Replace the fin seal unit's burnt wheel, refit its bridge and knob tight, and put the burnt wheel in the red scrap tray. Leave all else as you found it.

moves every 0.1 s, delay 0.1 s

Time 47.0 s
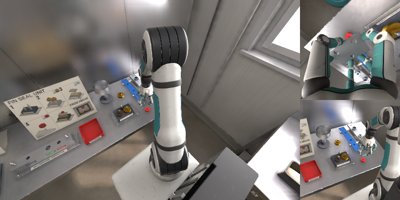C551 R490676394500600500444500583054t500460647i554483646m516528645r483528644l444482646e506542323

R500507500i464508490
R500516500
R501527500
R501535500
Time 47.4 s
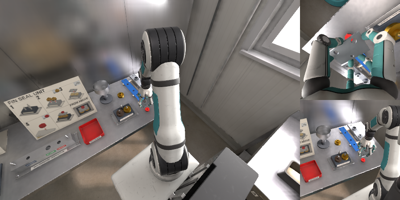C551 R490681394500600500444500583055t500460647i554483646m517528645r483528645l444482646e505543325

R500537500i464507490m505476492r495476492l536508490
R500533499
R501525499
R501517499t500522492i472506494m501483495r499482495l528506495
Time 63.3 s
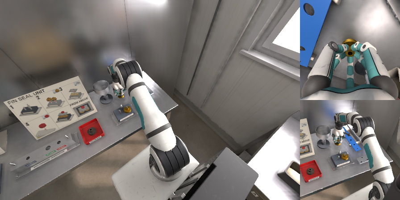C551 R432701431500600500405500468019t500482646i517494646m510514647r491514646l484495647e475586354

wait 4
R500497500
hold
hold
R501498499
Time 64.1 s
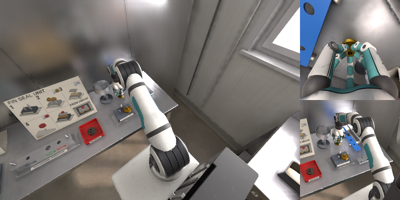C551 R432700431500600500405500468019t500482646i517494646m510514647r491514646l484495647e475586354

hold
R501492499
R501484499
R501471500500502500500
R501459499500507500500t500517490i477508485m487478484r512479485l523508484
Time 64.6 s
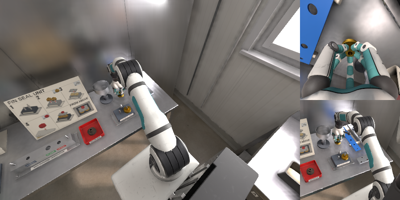C551 R432696431500600500405500468019t500482646i517494646m510514647r491514646l484495647e476585353

R502451495500510500500t500519488i474509482m485476481r514477482l525509481
R503450489499511500500t500521487i471510479m483474478r516475479l528510478
R505457478499512500500t500522486i470510478m483473477r517474478l529511477
R507469464500512500500
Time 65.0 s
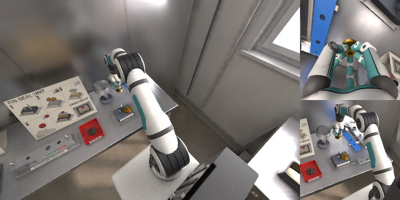C551 R432679429500600500402500480019t500482646i517494646m510514646r491514646l485495646e478574348

R509482454500512500500
R509491449500512500500
R509497449499512500500
R510498449499512500500
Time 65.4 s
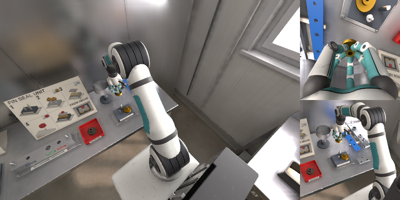C551 R436671409499600501400499501019t500482646i517494646m510514646r491514646l485495646e482557336

R510498449499512500500
R510498449499512500500
R509499453499511499500
R508501460500510499500
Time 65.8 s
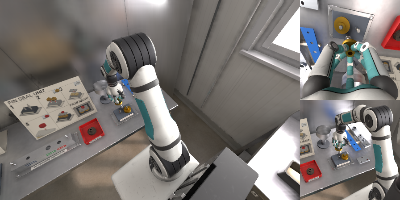C551 R440671387499600500402499519019t500482646i517494646m510514646r491514646l485495646e487546323

R506506472500507500500i470511477r515473478
R504510486
R502508496
hold
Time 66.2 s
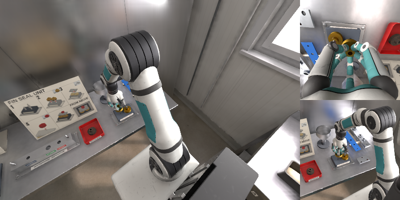C551 R441675377500600500404500527019t500482646i517495646m510514646r490514646l485495646e488543318

hold
Rm484472476
hold
hold
R501499500
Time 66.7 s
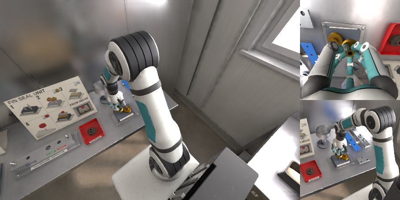C551 R442675377500600500404500527019t500482646i517495646m510514646r490514646l485495646e488543318

hold
hold
R502499500
R502502499
R502506499
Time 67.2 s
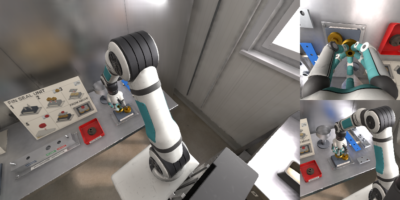C551 R442676377500600500404500527019t500482646i517495646m510514646r490514646l485495646e488544318

R501507499
R501506499
R501503499
hold
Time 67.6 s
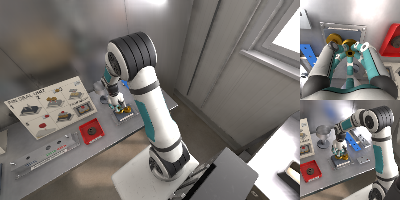C551 R442679377500600500404500527019t500482646i517495646m510514646r490514646l485495646e487545319

hold
hold
R502503500
R502508500
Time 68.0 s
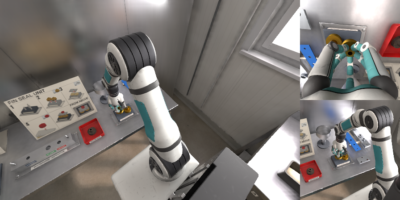C551 R442680377500600500404500527019t500482646i517495646m510514646r490514646l485495646e486545320

R501512500
R501512500
R501511499
R502512499t501517490i477509484m487478484r512479485l523508484
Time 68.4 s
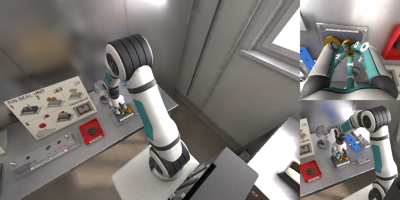C551 R442685377500600500404500527019t500482646i517495646m510514646r490514646l485495646e484547322

R501509500t500506497i492503496m496492496r504492496l508503496
R501506500t500499500i501500500m501500500r500501500l499500500
hold
R502500499m500500499r500501500
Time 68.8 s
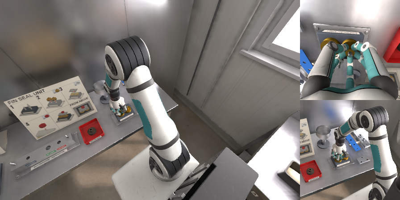C551 R442689377500600500404500527022t500480647i518494647m511515647r490515647l483494647e483549325

Rt500500499i500500499m500500499r500500499l500500499
Rt500497499i502499499m502502499r498502499l498499499
Rt500493500i507498500m505506500r495505500l492497500
Rt500490500i510497500m507509500r493508500l488496500
R501496500t500494500i508498500m505506500r495506500l491498500
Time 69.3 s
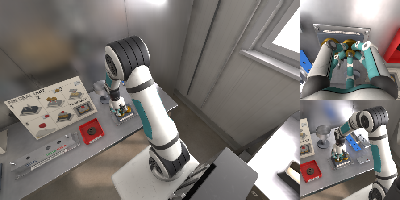C551 R442690377500600500404500527028t500477646i520493646m512518646r488518646l480493646e483549325

R501489500t500497500i504499500m503503500l496499500
R502478500r499501500
R504466500500502500500i500500501
R511461503500506500500t500496500i504499500m502503500r498503500l497499500
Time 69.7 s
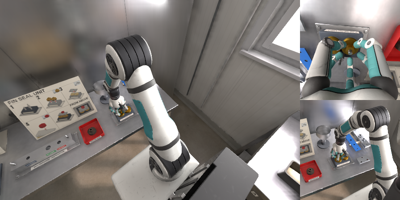C551 R442685377500600500404500527042t500471646i528491646m517524646r483524646l472491646e485547322

R528471509500512500500t500493500i507498500m504506500r496506500l493498500
R544486514499516500500t500490500i510497500m506508500r494508500l490497500
R552495516499517500500t500489500i511496500m507509500r493509500l489496500
R553498517500517500500t500489500i511496500m507509500r493510500l489496500
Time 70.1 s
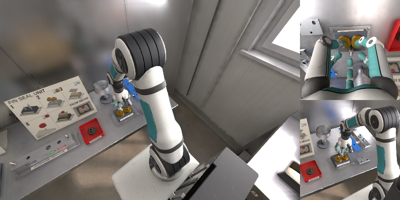C551 R450673380500600500408500538051t500466646i532490646m520527646r481527646l468490646e493541318

R552500517500517500500t500489500i511496500m507510500r493510500l489496500
R552501517500517499500t500489500i511496500m507510500r493510500l489496500
R552504516500517499500t500489500i511496500m507510500r493510500l489497500
R548509514500517499500t500489500i512496500m507510500r493510500l488496500
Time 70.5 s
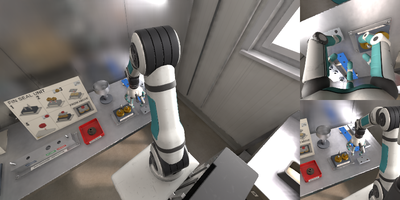C551 R474673388499600500423500563082t500451646i546485646m529539646r472539646l454485646e501541319

R536520510500516499500t500489500i512496500m507510500r493510500l488496500
R522528506501513499500t500491500i509497500r494507500l491497500
R510525503501509499500
R504516500500506500500
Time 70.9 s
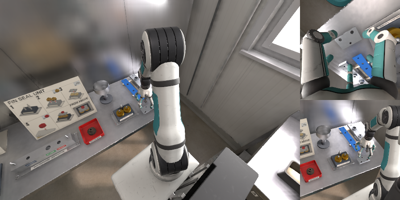C551 R490681393500600499439500579109t500437646i559481647m537550646r463551646l441481647e505544326

R501507499
Rl499500500
hold
hold
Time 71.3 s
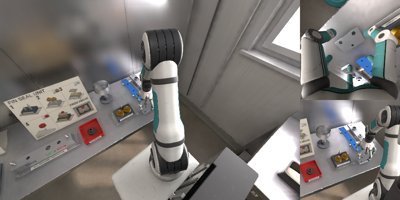C551 R491686394500600499444500583113t500435646i561480646m538552646r462552646l439480647e505545330

hold
hold
R500499499
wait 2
R500507499
R500516499501500499500
R500523499
